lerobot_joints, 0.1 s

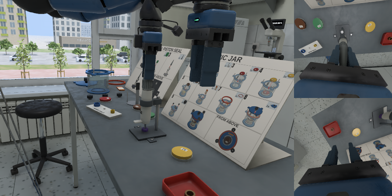R joints 11 34 76 0 -110 -11, 613 -321 232, 0 0 -100, 0 100 0, 36. L joints -32 37 63 0 -101 -151, 562 -86 197, 0 0 -100, -5 -100 0, 25. Torso joints 801. Base. Camera 403 -701 304, 24 93 -27, 97 -24 5
{"right_j1.pos": 11.2, "right_j2.pos": 33.7, "right_j3.pos": 75.9, "right_j4.pos": 0.0, "right_j5.pos": -109.7, "right_j6.pos": -11.3, "right_grip.pos": 39, "left_j1.pos": -32.0, "left_j2.pos": 37.5, "left_j3.pos": 62.9, "left_j4.pos": 0.0, "left_j5.pos": -100.5, "left_j6.pos": -151.1, "left_grip.pos": 26, "t1.pos": 800.9, "forward.pos": 0.0, "left.pos": 0.0, "turn_left.pos": 0.0}

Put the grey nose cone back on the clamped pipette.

{"right_j1.pos": 11.2, "right_j2.pos": 33.8, "right_j3.pos": 75.7, "right_j4.pos": 0.0, "right_j5.pos": -109.7, "right_j6.pos": -11.2, "right_grip.pos": 39, "left_j1.pos": -32.0, "left_j2.pos": 37.5, "left_j3.pos": 62.6, "left_j4.pos": 0.0, "left_j5.pos": -100.3, "left_j6.pos": -167.1, "left_grip.pos": 42, "t1.pos": 800.8, "forward.pos": -0.1, "left.pos": 0.0, "turn_left.pos": 0.0}
